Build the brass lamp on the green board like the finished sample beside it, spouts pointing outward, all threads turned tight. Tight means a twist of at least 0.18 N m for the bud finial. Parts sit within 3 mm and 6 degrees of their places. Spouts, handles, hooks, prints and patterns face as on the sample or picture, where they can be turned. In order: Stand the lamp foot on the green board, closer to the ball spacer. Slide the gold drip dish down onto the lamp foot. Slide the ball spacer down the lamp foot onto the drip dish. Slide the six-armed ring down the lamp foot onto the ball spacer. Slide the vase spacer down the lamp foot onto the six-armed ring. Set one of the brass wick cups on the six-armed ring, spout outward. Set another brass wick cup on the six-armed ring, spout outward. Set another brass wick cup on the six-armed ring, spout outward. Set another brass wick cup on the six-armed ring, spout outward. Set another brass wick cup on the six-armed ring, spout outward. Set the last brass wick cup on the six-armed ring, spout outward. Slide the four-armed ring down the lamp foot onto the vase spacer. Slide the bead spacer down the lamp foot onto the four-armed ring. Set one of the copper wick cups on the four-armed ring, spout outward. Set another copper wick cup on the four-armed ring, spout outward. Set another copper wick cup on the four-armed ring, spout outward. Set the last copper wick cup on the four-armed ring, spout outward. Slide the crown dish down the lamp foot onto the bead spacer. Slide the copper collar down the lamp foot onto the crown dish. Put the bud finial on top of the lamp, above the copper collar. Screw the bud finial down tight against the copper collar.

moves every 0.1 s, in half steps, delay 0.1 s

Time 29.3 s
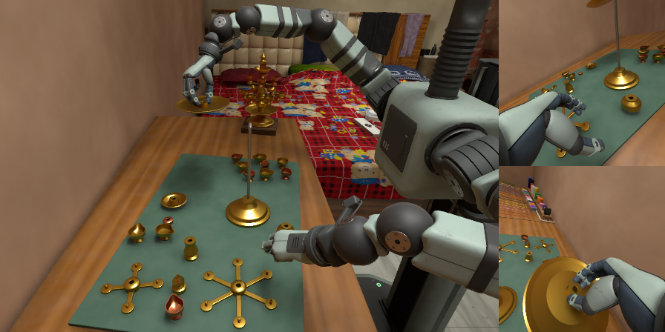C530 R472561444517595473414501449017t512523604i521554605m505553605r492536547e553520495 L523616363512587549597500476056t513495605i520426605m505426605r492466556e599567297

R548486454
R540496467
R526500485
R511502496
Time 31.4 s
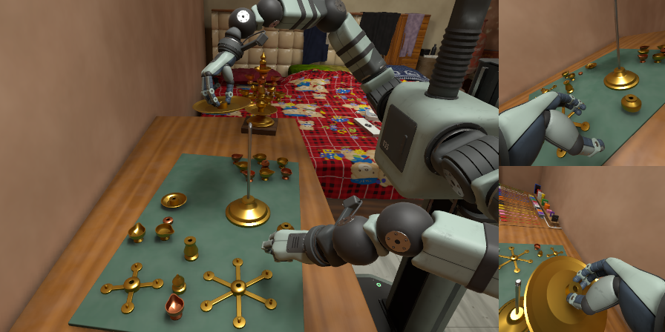C530 R486560430516595473414500449017t513524604i521554605m504553605r492536547e560515498 L523616363512587549597500476056t513495605i520426605m505426605r492466556e599567297

R564498455499500506500
R559500458
R547500468499500504500
R531506482
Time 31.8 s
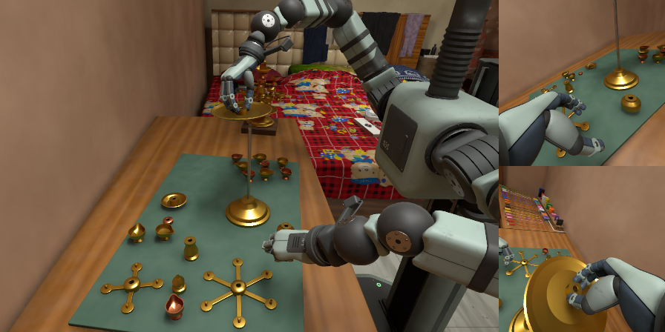C530 R498560421513595473414497449017t513524604i521554605m505553605r492536547e564512499 L523616363512587549597500476056t513495605i520426605m505426605r492466556e599567297

R517508493
R508512498
R504512501
R503510504
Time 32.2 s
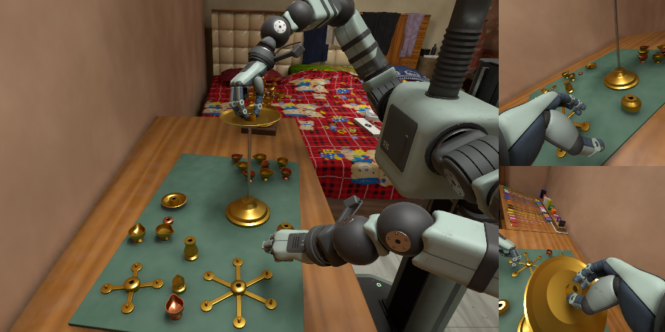C530 R501563419512595473414496449017t513524604i521554605m505553605r492536547e564513499 L523616363512587549597500476056t513495605i520426605m505426605r492466556e599567297

R503508504
R503504504
hold
hold
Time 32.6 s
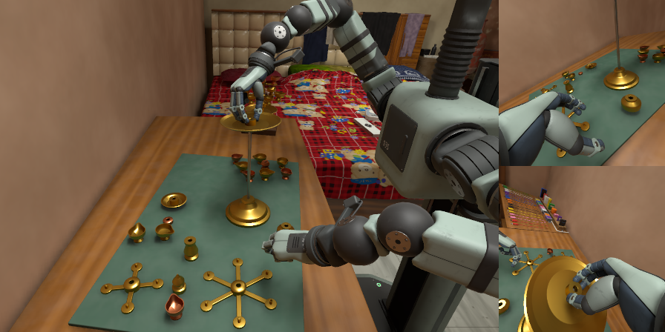C530 R501565419512595473414496449017t513524604i521554605m505553605r492536547e563513500 L523616363512587549597500476056t513495605i520426605m505426605r492466556e599567297

R503510504
R503526504
R503548504
R503566504
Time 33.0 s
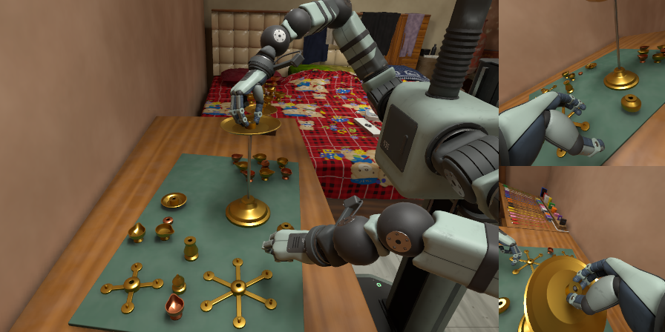C530 R501569419512595473414496449017t513524604i521554606m505553605r492536547e561515500 L523616363512587549597500476056t513495605i520426605m505426605r492466556e599567297

R503588504
R503602504
R503606504
R503608504
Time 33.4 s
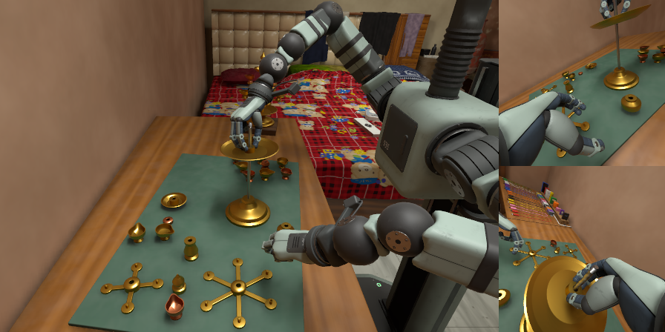C530 R501588419512595472414496449017t514524604i521554606m505553605r492536547e554522500 L523616363512587549597500476056t513495605i520426605m505426605r492466556e599567297

R505602503e456552496
R505594505
R505576505
R505558503
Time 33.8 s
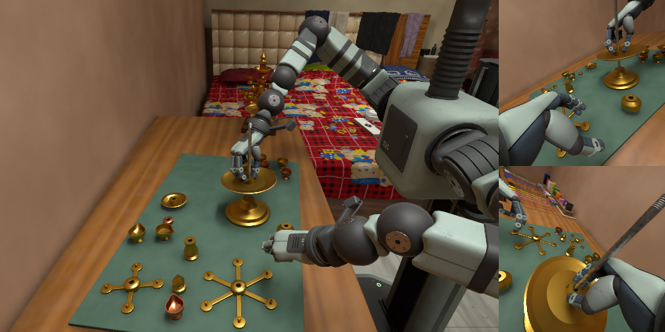C530 R501609419512595472414496449017t514524604i521554606m505553605r492536547e546531499 L523616363512587549597500476056t513495605i520426605m505426605r492466556e599567297

R505538503t501521492i496484494m500488494
R503524504t501516495i497488496m500491496
R503512504t500506499i499496499m500497499
R503502504t501500500i501500500m500501500
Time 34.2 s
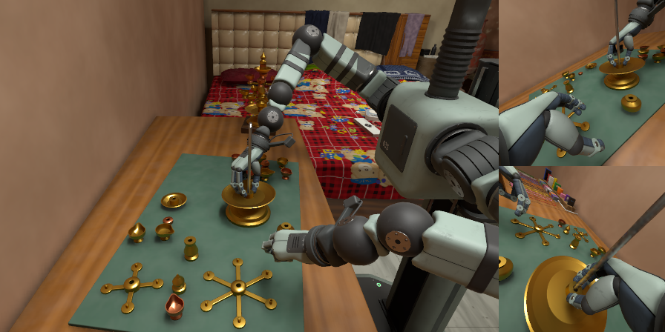C530 R501617419512595472414496449018t513523604i520554606m505553605r492536547e544535499 L523616363512587549597500476056t513495605i520426605m505426605r492466556e599567297

Rt501500500i501501500
R502500502t500499500m500502500
Ri500500499
Rt499497499i500502499m500503500
Rt499493499i499507499m500508500r500499502
